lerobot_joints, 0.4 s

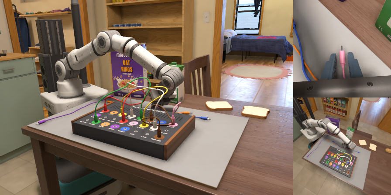R joints -12 61 57 21 102 26, 606 199 25, -68 21 -71, 28 96 1, 22. Torso joints 341. Base. Camera 1381 -498 392, -74 61 -30, 64 77 -3
{"j1.pos": -12.3, "j2.pos": 60.9, "j3.pos": 56.9, "j4.pos": 20.8, "j5.pos": 102.4, "j6.pos": 25.7, "grip.pos": 20, "t1.pos": 340.8, "forward.pos": 0.0, "left.pos": 0.0, "turn_left.pos": 0.0}

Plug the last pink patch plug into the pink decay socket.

{"j1.pos": -12.4, "j2.pos": 61.1, "j3.pos": 56.8, "j4.pos": 20.8, "j5.pos": 102.4, "j6.pos": 25.7, "grip.pos": 0, "t1.pos": 340.7, "forward.pos": -0.2, "left.pos": 0.0, "turn_left.pos": 0.0}
